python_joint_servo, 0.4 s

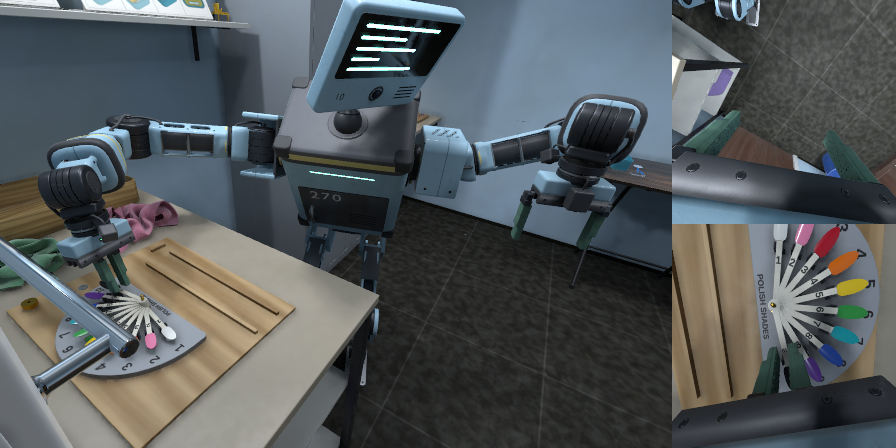R joints 140 65 -104 92 105 -82 128, 550 -393 69, 5 20 -98, 97 -23 0, 13. L joints 35 111 23 112 118 -101 29, 392 436 231, 0 0 -100, 0 100 0, 110. Torso joints 262. Base. Camera 1006 107 548, -86 -12 -50, -17 98 7
right.servo_j([2.450, 1.141, -1.809, 1.605, 1.840, -1.427, 2.238])
right.gripper.move(0.013)
left.servo_j([0.613, 1.937, 0.395, 1.956, 2.061, -1.759, 0.510])
left.gripper.move(0.110)
torso.move(0.262)
base.move(0.000, 0.000, 0.000)

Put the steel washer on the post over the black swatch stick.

right.servo_j([2.463, 1.142, -1.775, 1.531, 1.827, -1.561, 1.895])
right.gripper.move(0.033)
